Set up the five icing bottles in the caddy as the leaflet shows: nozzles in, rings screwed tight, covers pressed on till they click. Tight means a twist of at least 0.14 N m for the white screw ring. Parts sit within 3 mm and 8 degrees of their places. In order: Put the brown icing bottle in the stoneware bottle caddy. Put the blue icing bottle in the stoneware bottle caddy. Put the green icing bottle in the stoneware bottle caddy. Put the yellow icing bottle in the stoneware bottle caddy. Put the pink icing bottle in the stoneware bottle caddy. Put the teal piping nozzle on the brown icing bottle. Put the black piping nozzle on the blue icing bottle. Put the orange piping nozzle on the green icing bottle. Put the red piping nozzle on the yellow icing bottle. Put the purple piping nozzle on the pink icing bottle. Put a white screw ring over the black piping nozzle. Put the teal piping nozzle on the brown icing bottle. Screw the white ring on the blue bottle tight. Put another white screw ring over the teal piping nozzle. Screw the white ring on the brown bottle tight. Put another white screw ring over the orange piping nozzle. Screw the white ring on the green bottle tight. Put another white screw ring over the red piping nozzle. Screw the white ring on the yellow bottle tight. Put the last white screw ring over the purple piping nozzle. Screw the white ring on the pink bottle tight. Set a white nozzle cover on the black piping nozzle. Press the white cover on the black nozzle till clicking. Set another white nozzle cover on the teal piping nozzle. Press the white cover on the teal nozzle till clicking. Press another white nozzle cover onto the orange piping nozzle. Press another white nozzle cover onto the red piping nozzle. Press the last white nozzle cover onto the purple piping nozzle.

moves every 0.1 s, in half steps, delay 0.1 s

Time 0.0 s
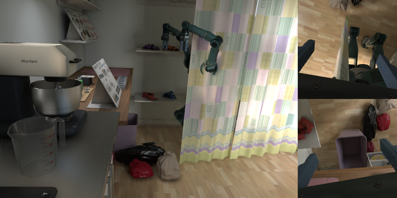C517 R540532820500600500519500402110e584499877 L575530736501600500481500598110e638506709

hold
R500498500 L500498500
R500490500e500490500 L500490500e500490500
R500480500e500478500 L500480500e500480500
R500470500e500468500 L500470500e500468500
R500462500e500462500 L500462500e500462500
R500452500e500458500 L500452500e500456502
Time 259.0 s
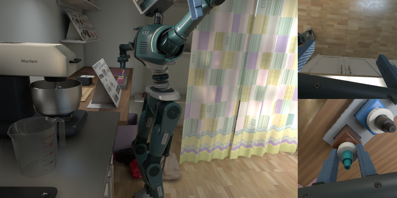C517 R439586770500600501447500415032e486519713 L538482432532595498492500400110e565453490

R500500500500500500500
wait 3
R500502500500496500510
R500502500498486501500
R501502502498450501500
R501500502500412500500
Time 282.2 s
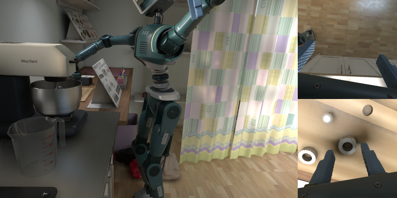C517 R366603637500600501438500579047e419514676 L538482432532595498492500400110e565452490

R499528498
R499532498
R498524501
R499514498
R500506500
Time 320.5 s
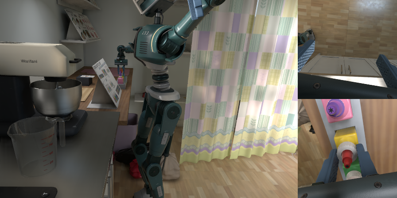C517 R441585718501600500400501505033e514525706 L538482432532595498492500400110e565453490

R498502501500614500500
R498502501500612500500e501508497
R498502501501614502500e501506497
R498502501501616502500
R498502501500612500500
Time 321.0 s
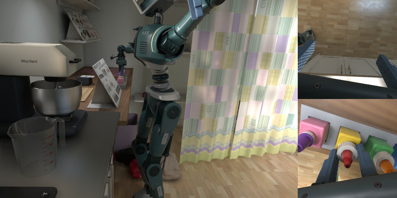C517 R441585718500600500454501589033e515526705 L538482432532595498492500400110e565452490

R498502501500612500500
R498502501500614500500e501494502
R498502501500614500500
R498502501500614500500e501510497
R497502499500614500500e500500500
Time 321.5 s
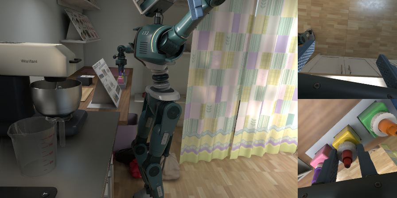C517 R441585718500600499552500585033e515525706 L538482432532595498492500400110e565453490

R497502499500614500500
R498502501500612500500
R498502501500614500500
R498502501500614500500e500498500
R498502501500614500500
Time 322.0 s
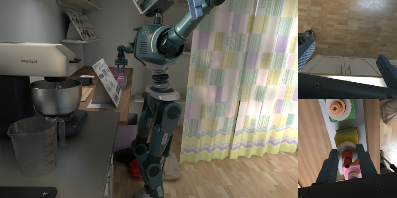C517 R441586718501600500600499499033e515526705 L538482432532595498492500400110e565453490

R498502501500614500500
R498502501500614500500e500502500
R498502501500612500500
R498502501500610500500
R498502501501588502500e503518494
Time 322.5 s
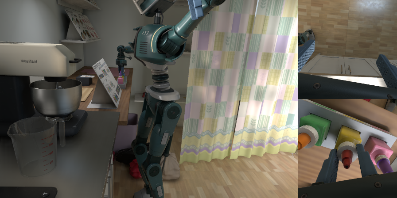C517 R441586718501600500551499414033e514526706 L538482432532595498492500400110e565453490

R500502500501560502500
R500502500499532503500
hold
hold
R500502500500496500510
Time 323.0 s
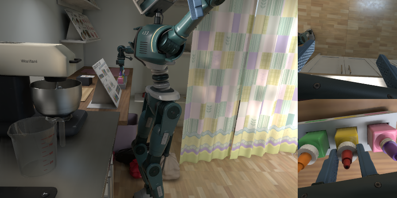C517 R441586718500600500516500401033e515528705 L538482432532595498493500400110e565453490

R500500500500486500500
R500500500500450500500e497490504
R500500500500412500500
R500500500500390500500e497480506
R500500500500382500500
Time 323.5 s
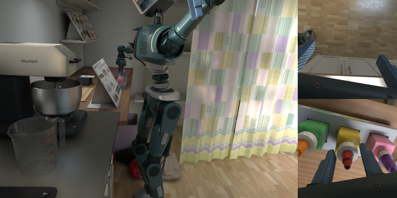C517 R441586718500600500556500417043e515526705 L538482432532595498492500400110e565453490

R499500498500380500500e498480505
R500500500501380502500
R500500500501382502500e502480503
R502500499500382500500e497484504
R500500500500382500500
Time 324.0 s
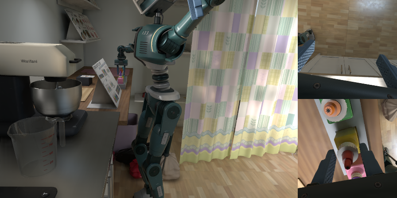C517 R441586718500600500599500511043e514520707 L538482432532595498493500400110e565453490

R500500500501380502500e497482504
R500500500501380502500
R500500500500382500500e499486503
R500500500500382500500
R500500500500380500500e497492502
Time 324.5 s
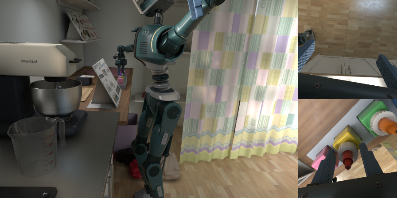C517 R441586718500600500537500593043e513515708 L538482432532595498492500400110e565453490

R500500500501382502500
R500500500501382502500e497486502
R500500500500380500500e497490502
R500500500500380500500
R500500500500382500500e497488502
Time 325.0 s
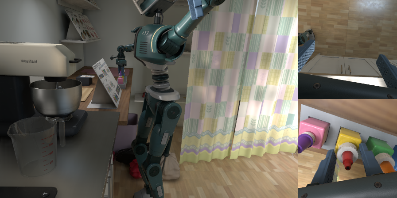C517 R441586718500600500436500576043e513512708 L538482432532595498493500400110e565453490

R500500500500380500500
R500500500498380501500e498492501
R500500500500382500500
R502500499501382502500e500492500
R500500500501380502500e500496500
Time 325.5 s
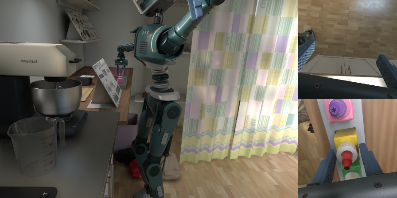C517 R441586718500600500402500479043e512509709 L538482432532595498492500400110e565452490

R500500500500380500500
R500500500500388500500e497492502
R500500500500414500500
R500500500500446500480
R500500500500474500500
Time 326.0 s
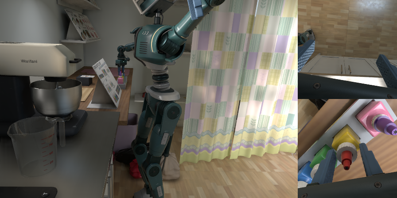C517 R441586718500600500458500409041e511507709 L538482432532595498492500400110e564453490

hold
hold
hold
hold
R500500500500544500500e504508500
R500502500500588500500
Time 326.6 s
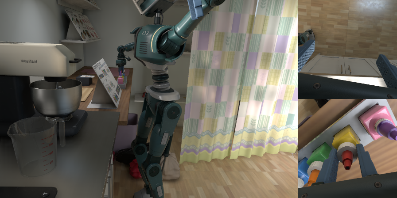C517 R441586718500600500462500407033e511506709 L538482432532595498492500400110e564453490

R500502500500608500500e505512497
R500502500500608500500
R500502500500610500500e503512498
R500502500500610500500
R500502500500610500500e503514498
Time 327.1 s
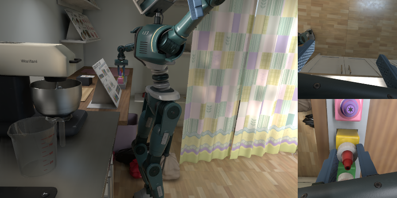C517 R441586718500600500402500479033e512508709 L538482432532595498492500400110e565452490

R500502500499610498500
R500502500499610498500e502512499
R500502500499610498500
R500502500498608501500e505514497
R500502500498610501500
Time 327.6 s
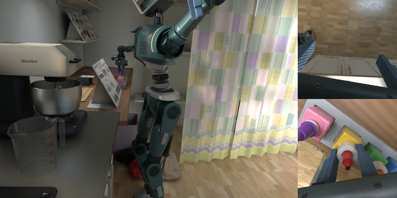C517 R441586718500600500429500570033e513511709 L538482432532595498492500400110e565453490

R500502500499610498500e503516498
R499502498499610498500
R499502498497610499500e505516497
R500502500498608501500
R499502498498610501500e503518496
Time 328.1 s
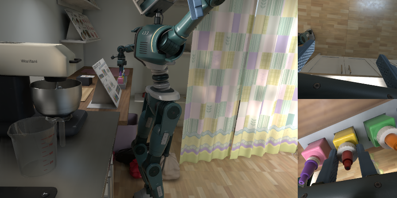C517 R441586718500600500520500598033e513514708 L538482432532595498492500400110e564453490

R499502498498610501500
R497500499498610501500e503520496
R497500499498610501500
R497500499498608501500e504522495
R497500499498608501500
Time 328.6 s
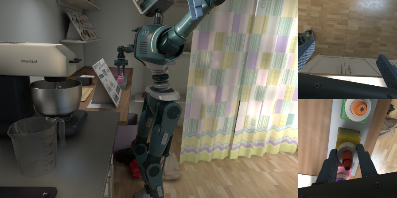C517 R441586718501600500593499536033e514518707 L538482432532595498492500400110e565453490

R497500499499610503500e503524494
R497500499499610503500
R498500501499610503500e507526492
R498500501500610500500
R498500501500610500500e501526493
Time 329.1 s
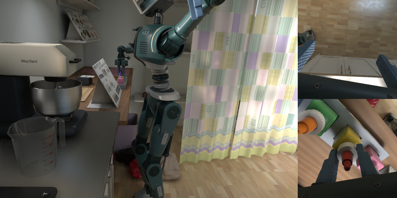C517 R441586718500600500587499450033e515523706 L538482432532595498493500400110e565453490

R498500501500604500500
R498500501501584502500e502524492
R500500500501560502500
R500500500501530502500
R498500501500510500500
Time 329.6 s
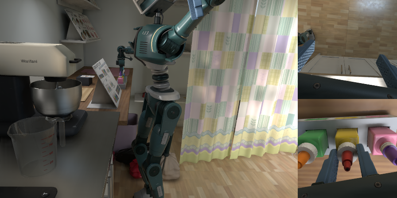C517 R441587718500600500520500402033e515529705 L538482432532595498493500400110e565453490

hold
hold
R500498500501496502510
R500498500501486502500
R500498500501450502500
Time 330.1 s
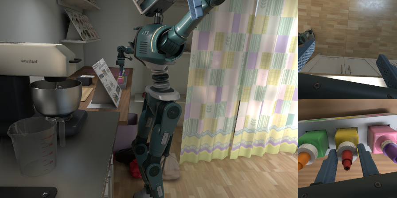C517 R441586718500600500520500402040e515529705 L538482432532595498492500400110e565453490

R500500500500412500500e498484505
R502500499500392500500
R502500499500384500500e498480505
R502500499500382500500
R500500500500382500500e498478505
